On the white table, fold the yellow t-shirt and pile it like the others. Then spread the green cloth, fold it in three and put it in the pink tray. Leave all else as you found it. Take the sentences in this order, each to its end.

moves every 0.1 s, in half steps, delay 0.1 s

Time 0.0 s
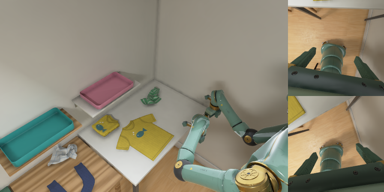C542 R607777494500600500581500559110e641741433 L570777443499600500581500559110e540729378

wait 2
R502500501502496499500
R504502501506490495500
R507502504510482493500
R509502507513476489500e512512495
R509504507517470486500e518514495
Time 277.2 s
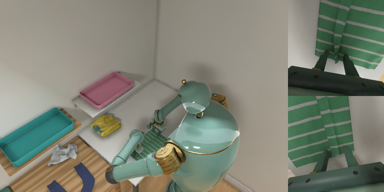C542 R519830511493599507428490569042e582759545 L480831465492599507572510431042e457768394

R507502491484500483500 L508502494486500483500
R509500490489500488500 L509500492489500488500
R511498491 L511498491
R511498491 L512498489
R512498489 L510498488
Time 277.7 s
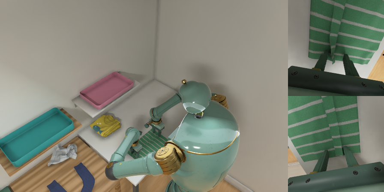C542 R521831509506600495428508569042e580758544 L482831463505600494572492431042e457767398

R512496489 L509496490
R511496491 L511494491
R511496491 L512494489
R514496487 L512498487
R515498485 L515500485
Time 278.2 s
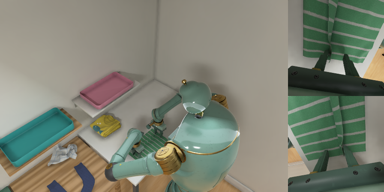C542 R524830506506600495428507569042e581758545 L484830460505600495572493431042e457766396

R515500485 L517500486
R515502485498500499500 L517502486
R517504486 L517504486
R517502484500500500497 L515502484501500498497
R515500485 L515500485501500498497
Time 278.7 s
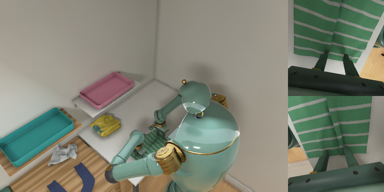C542 R528830503506600495428508569042e583759545 L488831457505600495572493431042e457767394

R512498487 L514498487
R514494487502500501500 L514494487499500502500
R513488489503500503495 L512488487501500504495
R511480491503500503500 L512480489503500503500
R509476490503500503500 L511476491503500503500
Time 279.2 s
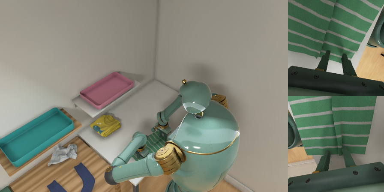C542 R532829499504600496428506569034e584759545 L492830453504600495572494431034e457767392

R506484493 L506484495
L502494499
L502498501500500500500
hold
R501498496500500500497 L501500498
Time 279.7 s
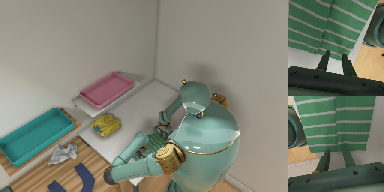C542 R533826497503600497428504569034e584757546 L494826452502600497572496431034e456766391

R511500484502504501497 L502502492502504501500
R519502470502508501500 L504502487502508501497
R523502465501510502500 L504504485502510501500
R521504469501510502500 L504504487503510503500
R518506472501510502500 L505506489503510503500
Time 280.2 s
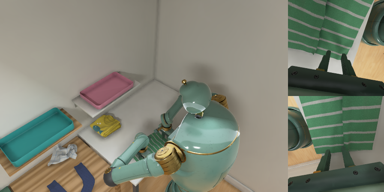C542 R536827492502600498432503573031e583759545 L494827450502600498569497428031e456766389

R515506475502510501497 L505508489501510502497
R514506481502510501500 L503508490502512501500
R511508484501508502500 L502506492502510501500
R508510486 L502508494
R507510490500502500500 L502510494
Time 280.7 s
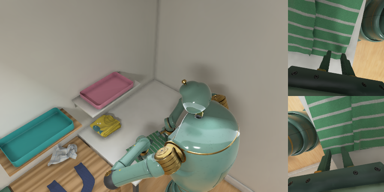C542 R540829486500600500439500579028e583762543 L495829447500600500561500421028e457767386

R506512493 L502512494500500500500
R504514495 L501512496
R503508497 L501508498
hold
hold
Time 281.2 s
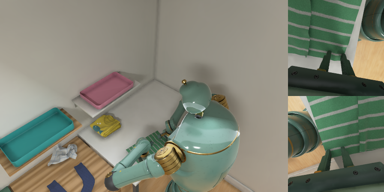C542 R541832484500600500439500579028e583764542 L495832446500600500561500421028e457769385

hold
R500500500 L500500500
R500502500 L500502500
R500504500 L500504500
R501504498
R501504498 L500504500
R500504500
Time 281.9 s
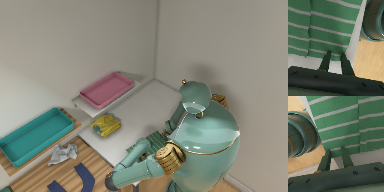C542 R541832484500600500439500579028e583765542 L495833446500600500561500421028e458769385

R500504500 L501504498
R500506500
hold
R500504500
hold
R500504500500500500500
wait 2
R500504500500500500496 L500504500500500500497
R499502502 L499504502
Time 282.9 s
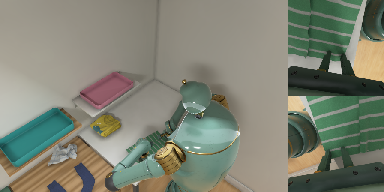C542 R541833484500600500439500579028e583765542 L495833446500600500561500421028e458769385

R499504504500500500494 L499504502500500500495
R497504503 L497504503
R497504503500500500497 L497504503500500500496
R496504505 L497504503
R498504506500500500496 L497504503500500500497
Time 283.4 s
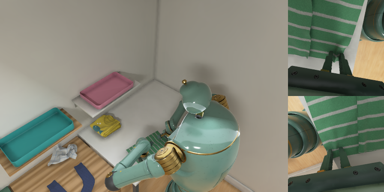C542 R541833485500600500439500579019e583765542 L495833447500600500561500421018e458769385

R498504506 L497504503
R499504504500500500497 L497504503500500500497
R498504506 L497504503
R496504505500500500494 L494504505500500500494
R496504507500500500494 L494504507500500500494
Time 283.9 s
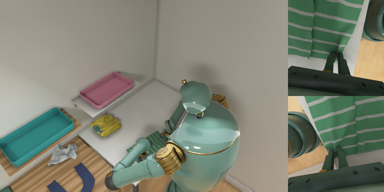C542 R541833485500600500439500579012e584765542 L494833447500600500561500421012e458769386

R496504507 L494504507500500500495
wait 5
R499504502
hold
hold
hold
R499502502
hold
hold
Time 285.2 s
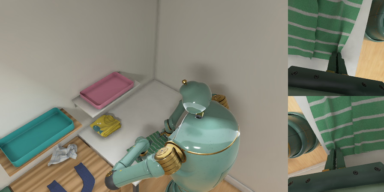C542 R540833487500600500439500579004e584764542 L493833448500600500561500421002e457769386

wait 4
R500502500501500498505
hold
R499502502500500500495
hold
R502504501
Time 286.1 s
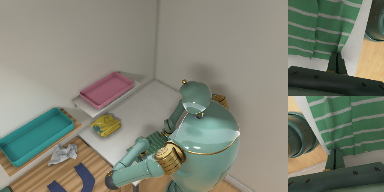C542 R539833487500600500439500579002e583764542 L493833448500600500561500421002e457769386

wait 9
R502502501 L500500500
R502498501 L500496500
R499490502 L497486503
R497480503 L496478505
R496476505 L496474507498500499500
R496478507499500498500 L496474507
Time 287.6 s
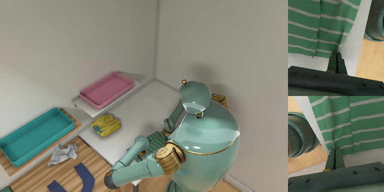C542 R539831487500600500439500579002e583763543 L493830449500600500561500421002e456767387

R493478509 L493474510498500499500
R493480509 L493476510
R493480509498500499500 L490478512499500498500
R493482510 L490480512499500498500
R493484510499500498500 L490480514498500499500
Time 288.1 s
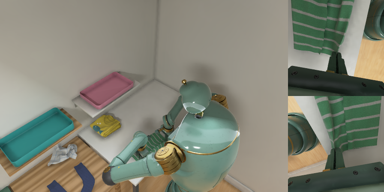C542 R538825490501600499439502579002e582758545 L491824452501600499561498421002e454763390

R490484512 L490482514498500499500
R490486512498500499500 L489484516
R490488512498500499500 L489486516498500499500
R490490512 L489488516
R490490514499500498500 L487490515499500498500
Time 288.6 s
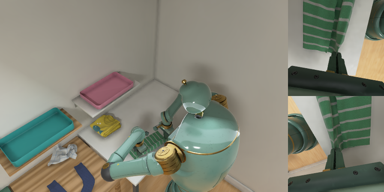C542 R535821493502600497439504579002e582755547 L488819456502600497561497421002e453760394

R490492514495500496500 L487492515495500496500
R490494514493502496500 L487494517493500494500
R490498514491502493500 L487498517491500493500
R490500514491500493500 L487500517491500493500
R490502512489500495500 L487502517491500493500
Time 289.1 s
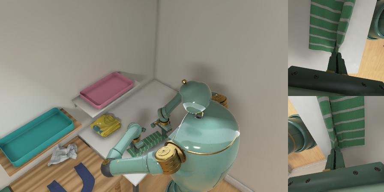C542 R532819497506599492440510579002e582753548 L484817460506599492560490421002e452758399

R490502512489500495500 L489504516491500493500
R490504514490500493500 L489506516491500493500
R490506512491500493500 L487508515492500491500
R493510510491500493500 L487510515492500491500
R493512510490500493500 L490512514491500493500
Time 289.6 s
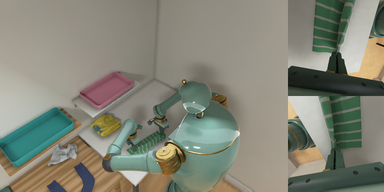C542 R529820500512598483441521578002e582753548 L481819465513598484559479422002e453758405

R493512510489500495500 L490514514491500493500
R493512510491500495500 L490516512491498493500
R493514510491500493500 L491518510491498493500
R493516509490500493500 L493518510491500493500
R494518507490502493500 L493520510491500493500
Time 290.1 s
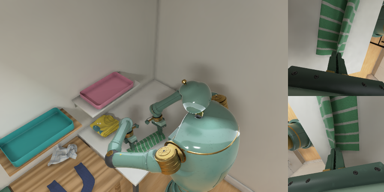C542 R527824503518595474442532575002e581755546 L478823468520595476558468425002e456759411

R496518507491502493500 L493520509491500493500
R496518505491500493500 L496520507492500491500
R496516505491500495500 L496520505491500493500
R498510501 L498512501495500496500
R500502500498500499500 L500504500
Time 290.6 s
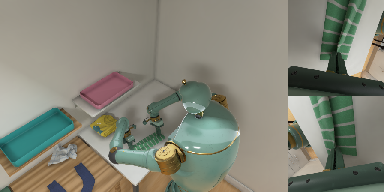C542 R526829505524591465445542572002e579758544 L476829471527591468555458428002e460761418

hold
hold
R500498500501500498514 L500498500498500499514
R499496502501498498500 L499496502498502501500
R497496503504498501500 L497496503501502502500
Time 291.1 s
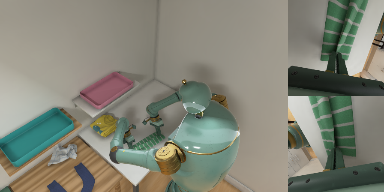C542 R526829505525590464446543572004e578759544 L476829471528590467555457428016e461762419

R497496503507500504508 L496496505505500506508
R499496502510500507500 L499496504510500509500
R502496501516500511508 L499496502516500511508
R503496497519500514500 L500496500519500514500
R504496495520500516507 L501496498520500516507
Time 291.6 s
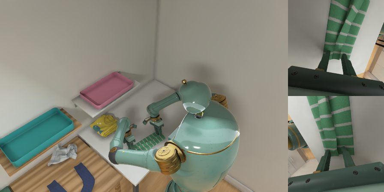C542 R525828506521594472443535575032e579757545 L475828472522594473557465425032e459761417

R505498497522500517500 L501498496522500517500
R503498497524500517505 L503498497524500517505
R504498495526500520500 L502498499526500518500
R503498497524498517500 L501498498524500517500
R502498499514498510500 L501498498514500510500
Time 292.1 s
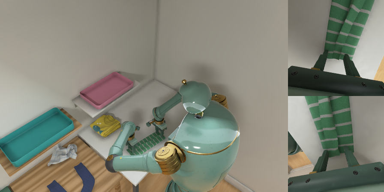C542 R526828505504600493440508579044e583757546 L476828472506600494560492421044e456763405

R501500498505500504500 L500498500505500504500
hold
hold
L500504500501500502500
L499508502502500507500
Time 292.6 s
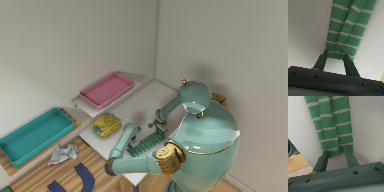C542 R526828505500600500439500579044e583757546 L476828472501600501561500420044e456764402

L499506504504500507500
L498502508507500506500
L495500511505500504500
L492498512505500504500
L494496515
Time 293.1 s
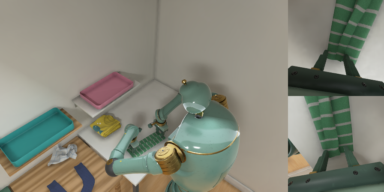C542 R526828505500600500439500579044e583757546 L475829473496600505561506421044e457765402

L493496517
L493498519
L493498519
L494500519
L496500522
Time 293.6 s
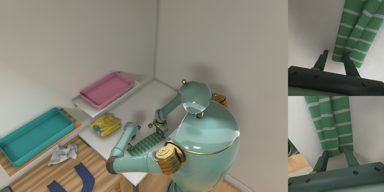C542 R526828505500600500439500579044e583757546 L473828478495600506561508421044e457765406

L496502522
L498504520
L501504519
L503502518
hold
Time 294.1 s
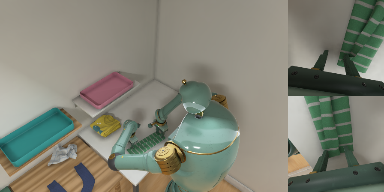C542 R526828505500600500439500579044e583757546 L472829484495600506560508421044e459765411

L501500502
hold
hold
L501486496502500494492
L502472492504500487481
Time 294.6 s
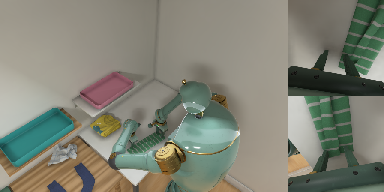C542 R526828505500600500439500579044e583757546 L472830485495600506560508421044e460765412

L502470486510502480500
L502476480514502475489
L504480472516500473500e491510439
L505484468516500473495
L507490467513502477500
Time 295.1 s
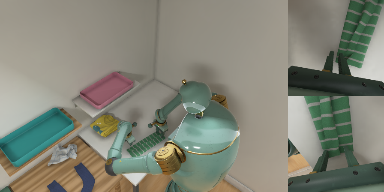C542 R526828505500600500439500579044e583757546 L473823481514598515561504421014e456765401

L507494469512502481500
L509500469511500482500
L511500470509500482491
L510500472510500480500
L510502474512500481500
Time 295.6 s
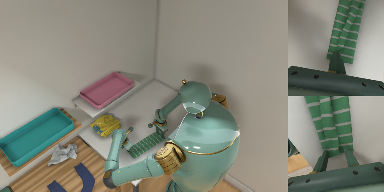C542 R526828505500600500439500579044e583757546 L475822472532591526561501421000e456766386

L508508479510500486500
L507514483508500488500
L506520487507500490500
L507522491507500490500
L502518501
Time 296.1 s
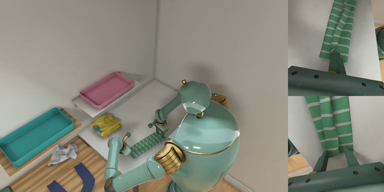C542 R526828505500600500439500579044e583757546 L477825467544583534561500421000e458769377

L496514507
L487508517
L481502524
L480500526
L482502520500500500500
